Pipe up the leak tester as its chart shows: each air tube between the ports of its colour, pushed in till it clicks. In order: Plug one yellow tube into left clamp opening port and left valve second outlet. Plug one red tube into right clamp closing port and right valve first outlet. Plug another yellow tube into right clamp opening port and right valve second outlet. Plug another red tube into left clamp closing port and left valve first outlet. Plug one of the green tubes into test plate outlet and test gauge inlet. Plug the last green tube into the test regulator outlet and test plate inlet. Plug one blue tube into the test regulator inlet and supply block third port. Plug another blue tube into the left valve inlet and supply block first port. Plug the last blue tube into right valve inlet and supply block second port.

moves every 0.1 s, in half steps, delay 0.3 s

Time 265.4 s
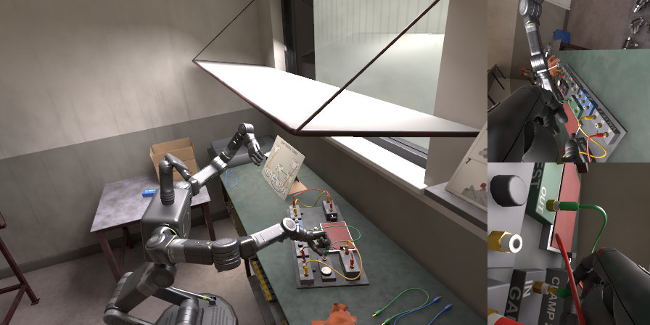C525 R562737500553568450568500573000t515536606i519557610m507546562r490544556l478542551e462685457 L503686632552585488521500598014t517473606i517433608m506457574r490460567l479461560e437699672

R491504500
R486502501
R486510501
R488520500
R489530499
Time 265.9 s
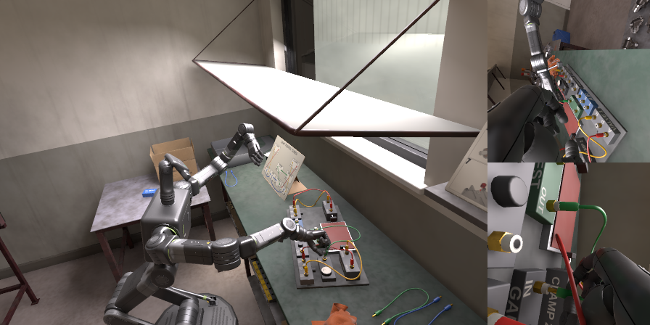C525 R561737500553568450569500573000t515536606i518557610m507546562r490544556l478542551e462685457 L504686632552585488521500598014t517473606i517433608m506457574r490460567l479461560e437699672

R489538499
R490544497
R492546493
R495542493
R499536495
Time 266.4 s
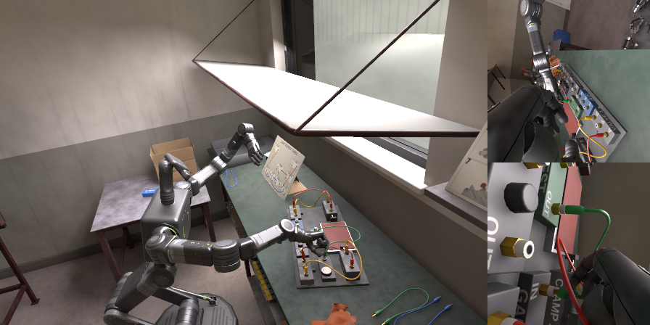C525 R560739501554567450568499573000t514536606i518558610m507546562r490544556l478542551e462687456 L503686632552585488521500598014t517473606i517433608m506457574r490460567l479461560e437699672

hold
hold
hold
hold
hold
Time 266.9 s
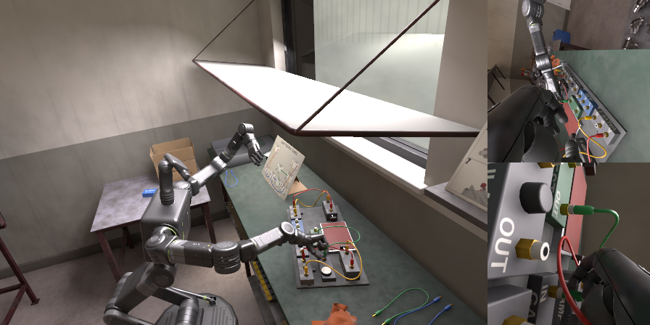C525 R560742501554568450568499573000t514536605i518557609m507546562r490544556l478542551e462689456 L503686632552585488522500598014t517473606i517433608m506457574r490460567l479461560e437699672

hold
hold
R498512496
R497504498
R498498499
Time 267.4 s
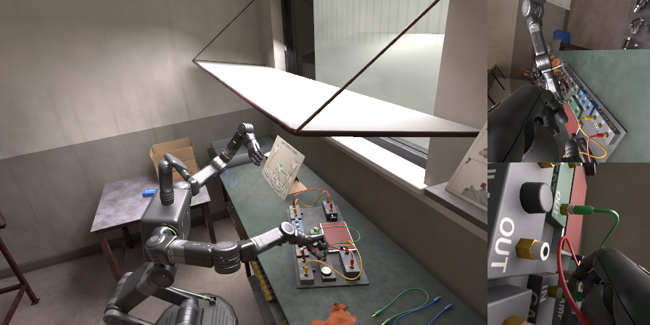C525 R560742501554568450568499573000t514536605i518557609m507546562r490544556l478542551e462689456 L503686632552585488522500598014t517473606i517433608m506457574r490460567l479461560e437699672

R498494499
R498496499
R498500496t506522486
Rt505516491i504484488m500499503r500499501l501500501
Rt503502497i500498495m500499506r500497505l501498505
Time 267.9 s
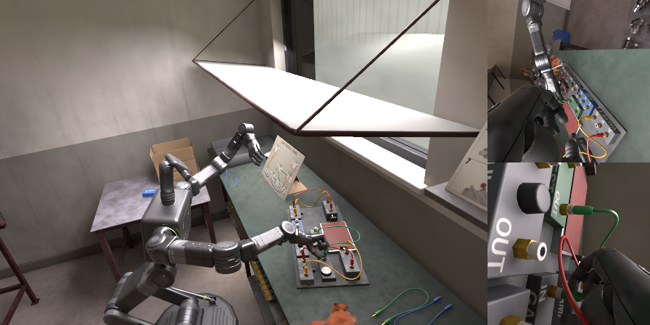C525 R561742501553568450568500573001t515536606i519557609m507546562r490544556l478542551e462688456 L504686632552585488521500598014t517473606i517433608m506457574r490460567l479461560e437699672

Rt502493500i499509498m500498508r500498506l501499505
Rt502491501i499510499m500499505r500499505l501498507
R498500499t502490502i499510500r500499504
Rt501493501i499504500m499500503r500500504
Ri500500501m499500504r499500505
